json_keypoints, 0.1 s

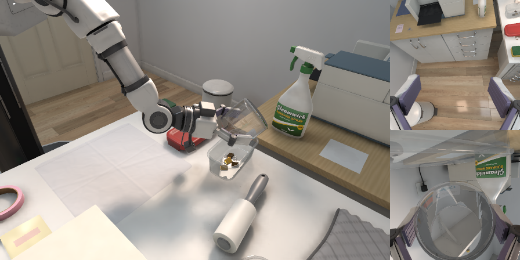R 811 -453 128, 98 9 -19, -7 99 9, 92. L 599 228 488, 65 -39 -65, -68 -69 -25, 96. Camera 641 -957 483, 7 81 -59, 100 -6 5
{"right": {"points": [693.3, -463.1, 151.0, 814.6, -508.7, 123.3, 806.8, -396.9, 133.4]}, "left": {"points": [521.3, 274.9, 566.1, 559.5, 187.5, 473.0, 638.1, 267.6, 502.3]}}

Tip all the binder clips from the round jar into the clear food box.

{"right": {"points": [693.6, -463.6, 140.3, 814.8, -506.5, 113.2, 807.4, -400.3, 122.8]}, "left": {"points": [521.4, 275.1, 565.8, 559.8, 187.6, 472.8, 638.3, 267.8, 502.2]}}
